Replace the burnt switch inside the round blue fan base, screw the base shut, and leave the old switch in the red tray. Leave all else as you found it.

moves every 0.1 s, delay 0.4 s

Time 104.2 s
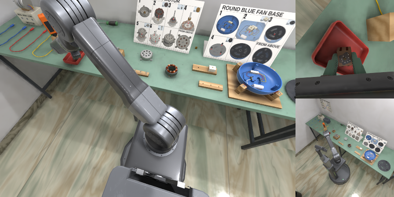C558 R380648429460582541462445574031e450546345

R503465497
R504453496
R504447496
R504446496
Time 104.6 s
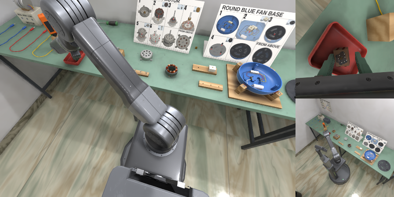C558 R380647428460582541462445574048e450545345

R506446496
R510447495
R518450494499502499500
R528456493499503498500
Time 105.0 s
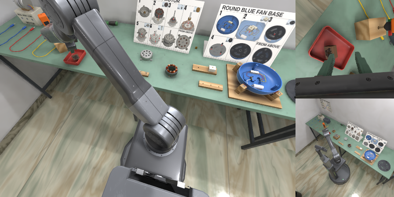C558 R381628427460582541463444574048e456536340

R538465492499504498500
R547476491498506497500
R552486491498507497500
R554494491498507497500
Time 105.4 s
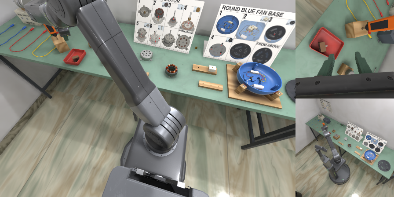C558 R387604425461583541463445575048e467524332

R556498491499507496500
R556499491499507496500
R555499491499507497500
R555499490499508497500
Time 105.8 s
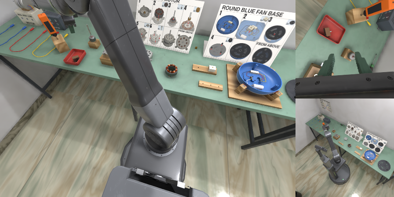C558 R404595421467585542467448579048e477517326

R556499490499508496500
R556499491499507496500
R555499491499507497500
R555499491500508497500
